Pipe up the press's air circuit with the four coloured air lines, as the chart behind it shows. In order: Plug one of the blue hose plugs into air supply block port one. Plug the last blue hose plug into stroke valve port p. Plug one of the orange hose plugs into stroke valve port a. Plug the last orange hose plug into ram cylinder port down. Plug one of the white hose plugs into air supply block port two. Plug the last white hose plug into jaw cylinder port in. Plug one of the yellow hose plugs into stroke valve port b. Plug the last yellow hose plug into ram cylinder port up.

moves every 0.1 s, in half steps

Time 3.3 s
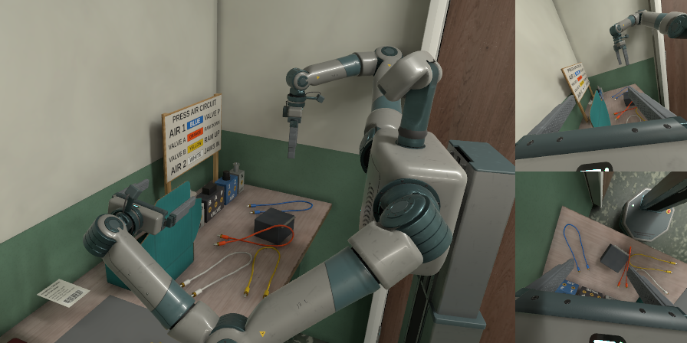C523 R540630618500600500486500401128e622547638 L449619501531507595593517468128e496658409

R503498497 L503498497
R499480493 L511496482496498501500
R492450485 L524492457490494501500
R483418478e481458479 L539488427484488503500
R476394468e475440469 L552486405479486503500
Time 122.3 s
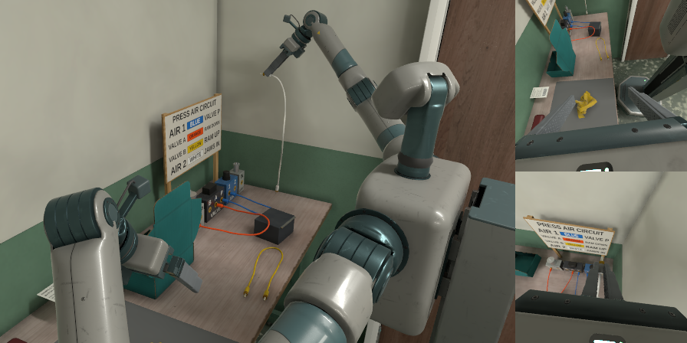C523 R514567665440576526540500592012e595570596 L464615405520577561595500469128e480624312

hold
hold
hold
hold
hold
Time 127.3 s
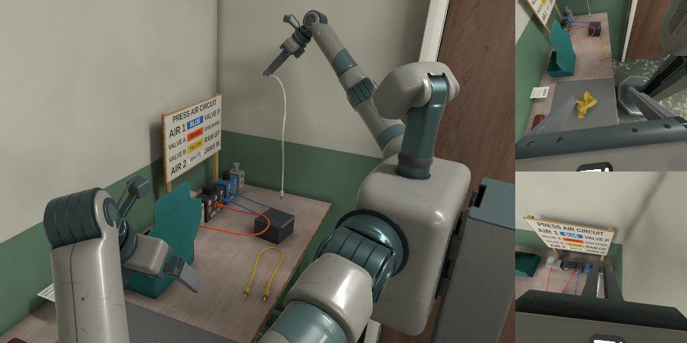C523 R514567665440576526540500592012e595570596 L464615405520577561595500469128e480624312

hold
hold
hold
hold
hold
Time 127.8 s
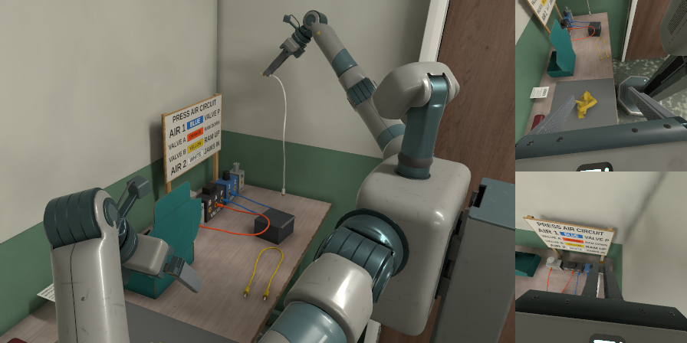C523 R514567665440576526540500592012e595570596 L464615405520577561595500469128e480624312

hold
hold
hold
hold
hold
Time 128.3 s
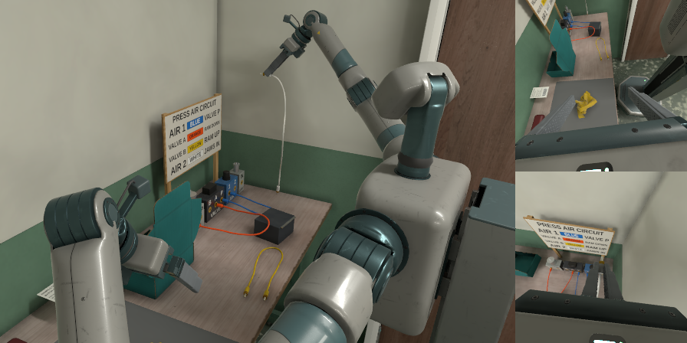C523 R514567665440576526540500592012e595570596 L464615405520577561595500469128e480624312

hold
hold
hold
hold
hold
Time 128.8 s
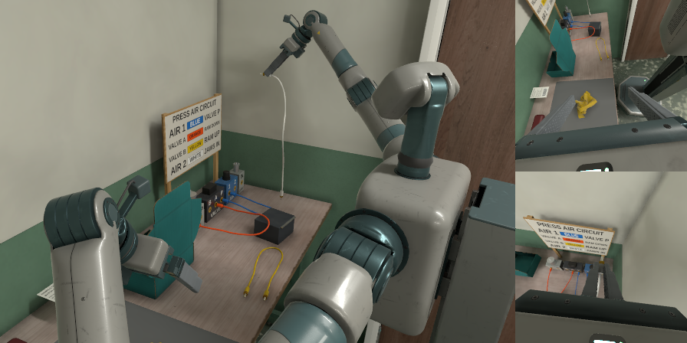C523 R514567665440576526540500592012e595570596 L464615405520577561595500469128e480624312

hold
hold
hold
hold
hold
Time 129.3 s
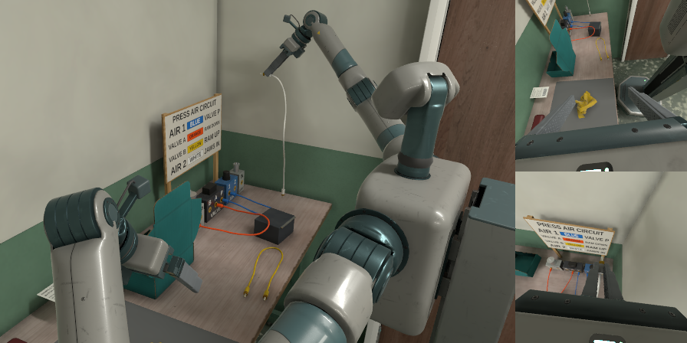C523 R514567665440576526540500592012e595570596 L464615405520577561595500469128e480624312

hold
hold
hold
hold
hold
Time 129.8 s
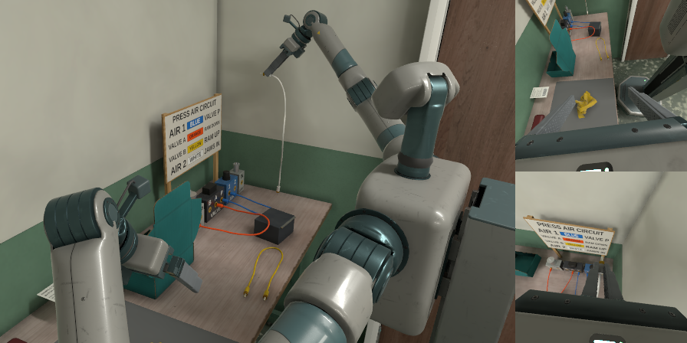C523 R514567665440576526540500592012e595570596 L464615405520577561595500469128e480624312

hold
hold
hold
hold
hold
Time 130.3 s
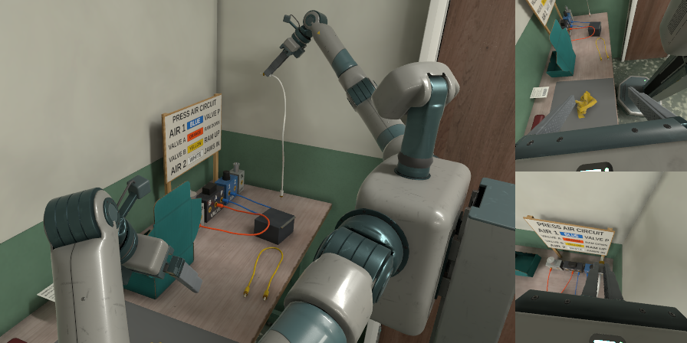C523 R514567665440576526540500592012e595570596 L464615405520577561595500469128e480624312

hold
hold
hold
hold
hold
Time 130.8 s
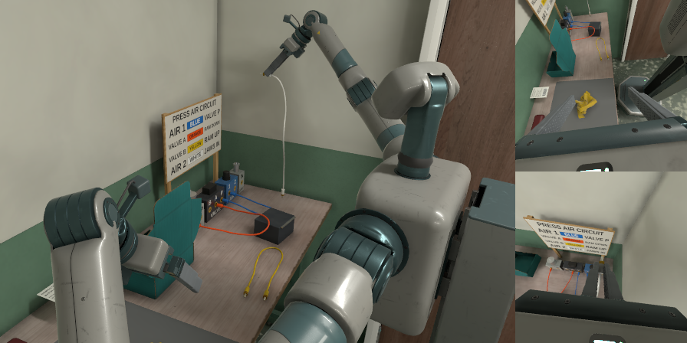C523 R514567665440576526540500592012e595570596 L464615405520577561595500469128e480624312

hold
hold
hold
hold
hold
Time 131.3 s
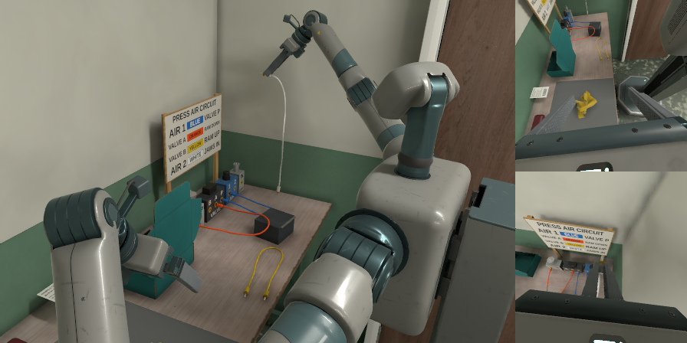C523 R514567665440576526540500592012e595570596 L464615405520577561595500469128e480624312

hold
hold
hold
hold
hold
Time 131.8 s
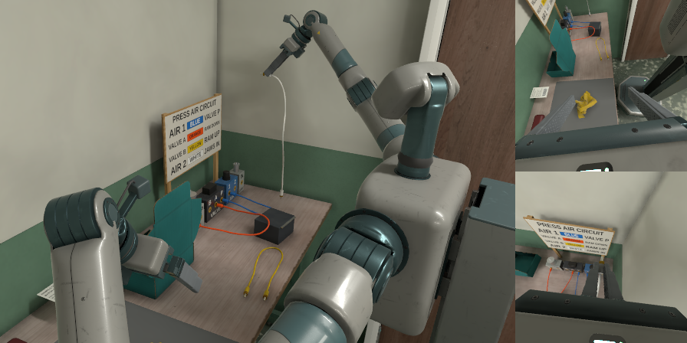C523 R514567665440576526540500592012e595570596 L464615405520577561595500469128e480624312

hold
hold
hold
hold
hold
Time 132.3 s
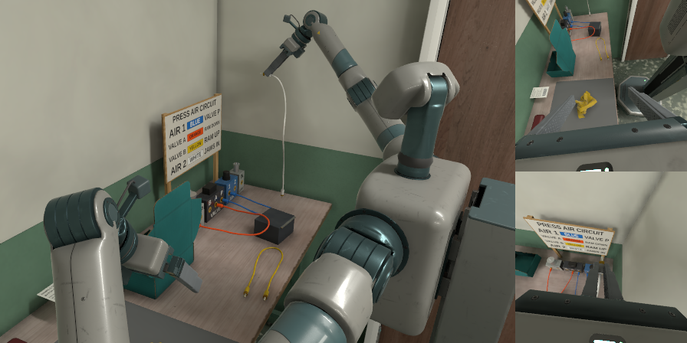C523 R514567665440576526540500592012e595570596 L464615405520577561595500469128e480624312

hold
hold
hold
hold
hold
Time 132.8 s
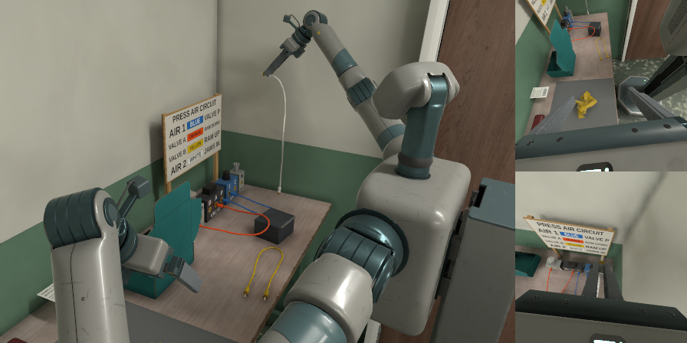C523 R514567665440576526540500592012e595570596 L464615405520577561595500469128e480624312

hold
hold
hold
hold
hold
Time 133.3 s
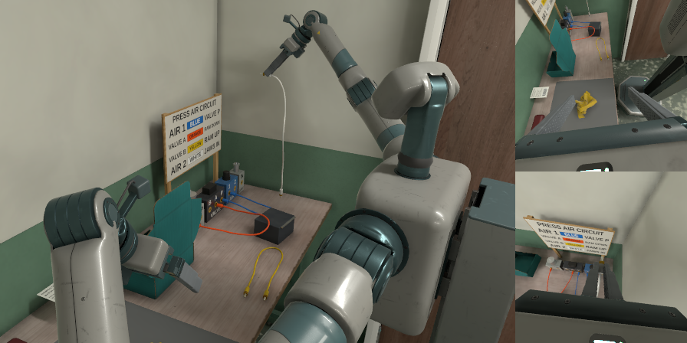C523 R514567665440576526540500592012e595570596 L464615405520577561595500469128e480624312

hold
hold
hold
hold
hold
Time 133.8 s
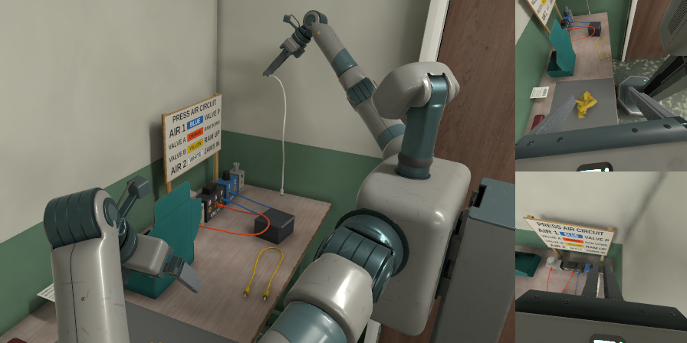C523 R514567665440576526540500592012e595570596 L464615405520577561595500469128e480624312

hold
hold
hold
hold
hold
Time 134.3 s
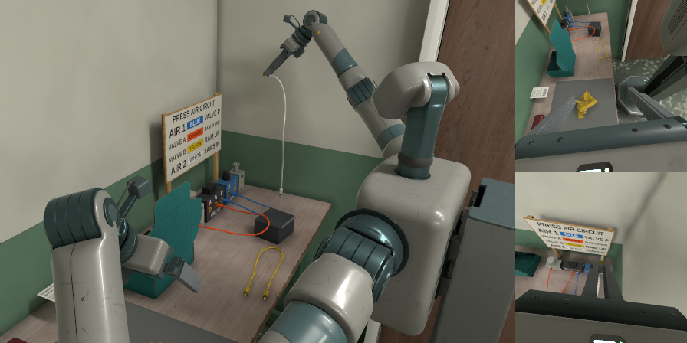C523 R514567665440576526540500592012e595570596 L464615405520577561595500469128e480624312

hold
hold
hold
hold
hold
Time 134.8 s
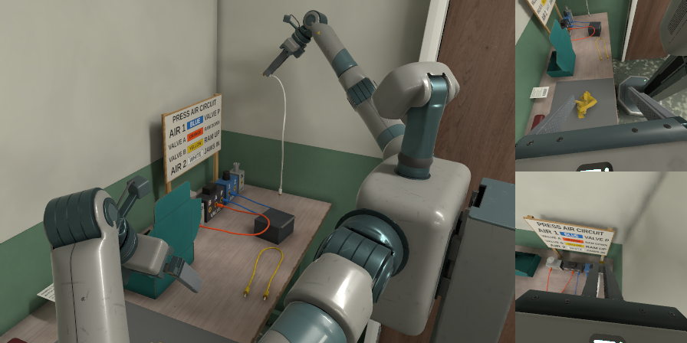C523 R514567665440576526540500592012e595570596 L464615405520577561595500469128e480624312

hold
hold
hold
hold
hold
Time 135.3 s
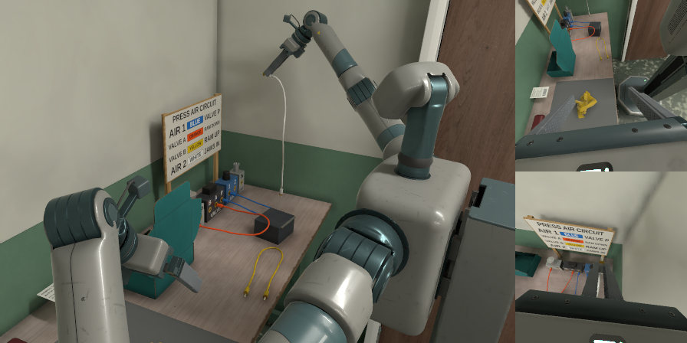C523 R514567665440576526540500592012e595570596 L464615405520577561595500469128e480624312

hold
hold
hold
hold
hold
hold
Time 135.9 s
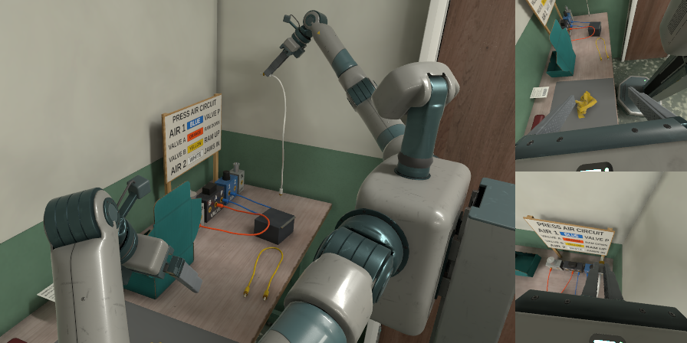C523 R514567665440576526540500592012e595570596 L464615405520577561595500469128e480624312

hold
hold
hold
R494496500
R486496502499500499500
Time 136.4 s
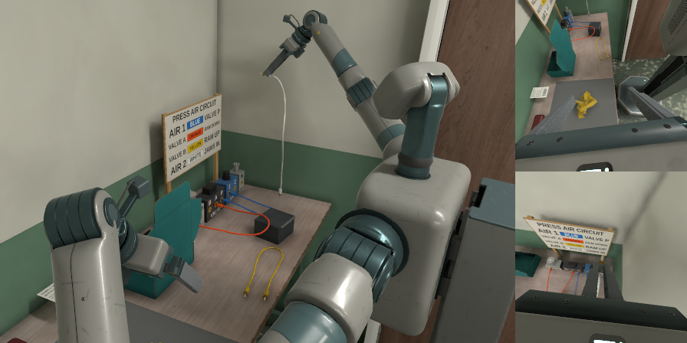C523 R514567666440576526539500592012e595570596 L464614405520577561595500469128e480624312

R473498506499500496500
R464500508499500496500
R463504506499500496500
R467508505497500494500
R481518503499500493500
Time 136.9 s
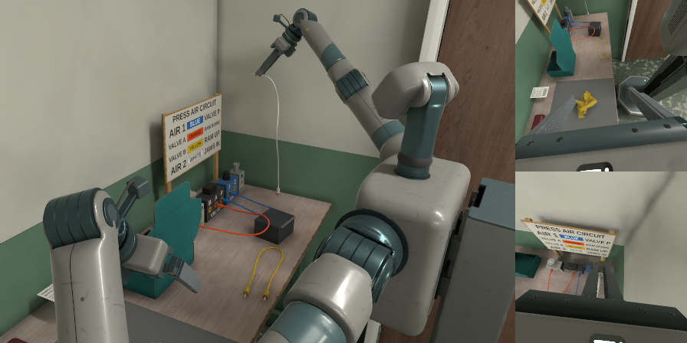C523 R506568667443579524539501592012e584562591 L464615405520577561595500469128e480624312

R495528497498500491500
R516544488499502493500
R537560478497500494500
R553582472497500494500
R561600466495498494500
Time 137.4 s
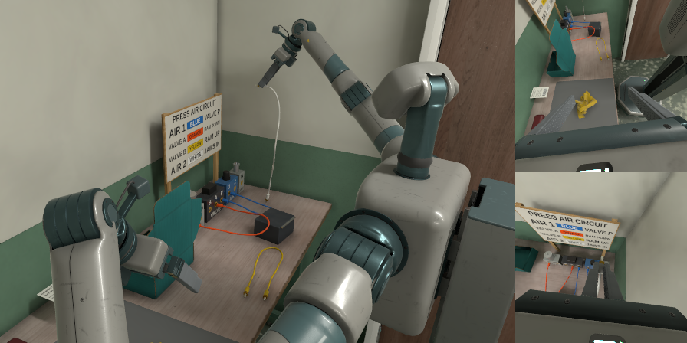C523 R511581664448582524540498592012e591573596 L464615405520576561595500469128e480624312

R557614465
R551624467495498497500
R541630474
R531634480
R518634490
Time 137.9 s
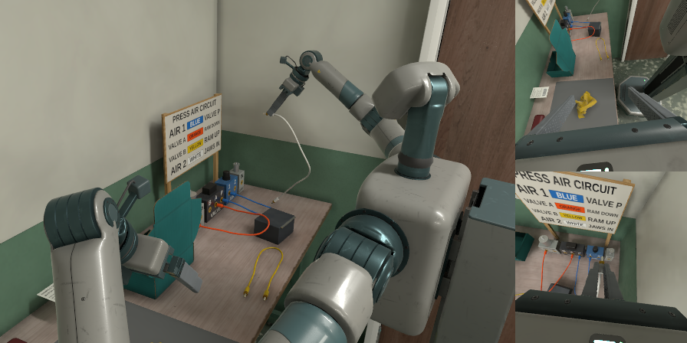C523 R519605659449583522539499592012e612593601 L464615405520577561595500469128e480624312

R507634496499500501500
R494634500500500503500
R487634504503500506500
R478632506503500506500
R475630509504500507500
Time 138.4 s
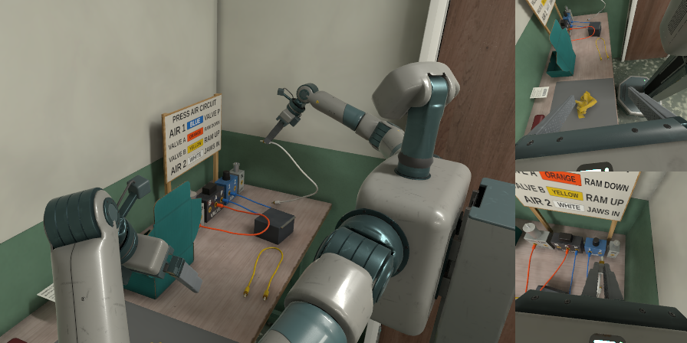C523 R517638660447582523539500592012e621606600 L464615405520577561595500469128e480624312

R472630511504500507500
R471630513504500507500
R470630511504500507500
R470628511504500507500
R467626511504500507500
